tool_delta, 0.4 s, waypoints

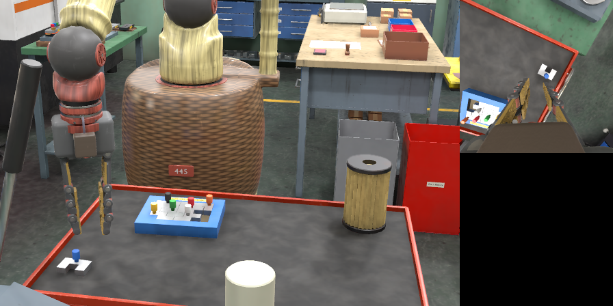R -226 483 958, 1 100 0, -96 1 -27, 32. Camera 559, 0 35 94, 100 -1 0

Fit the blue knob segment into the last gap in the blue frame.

R513530518499500479500
